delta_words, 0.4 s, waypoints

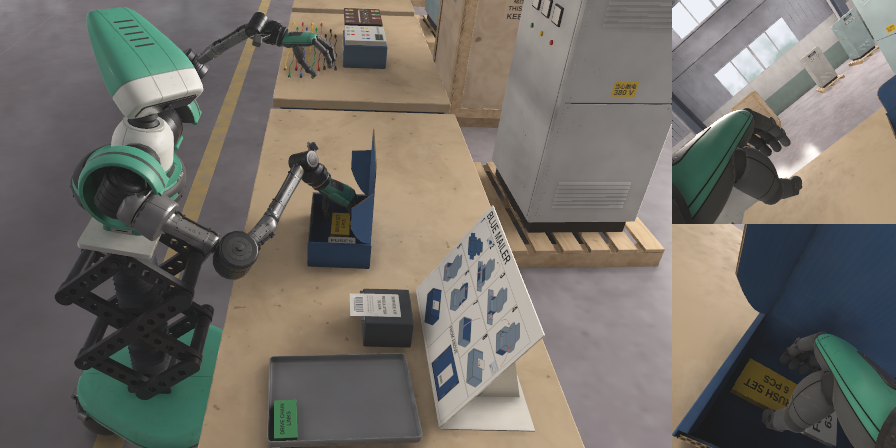R 47 958 1452, 1 99 15, 100 0 -3, 64, tips 15 7 125, 21 87 126, 4 86 125, -13 87 122, -28 89 109. L -21 633 1735, 56 82 -11, -81 57 15, 42, tips 15 -18 125, 21 -75 126, 4 -75 125, -12 -76 122, -28 -78 109. Base. Camera 1012, 2 56 83, 100 -4 0

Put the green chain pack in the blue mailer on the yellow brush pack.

R left 12 up 63 near 9 tipaway 0 open 1t500499500i500499500m500500500r500500500l500501500 L right 0 tipaway 0 close 1t500499500i500500500m500499500r500499500l500500500 B500500500
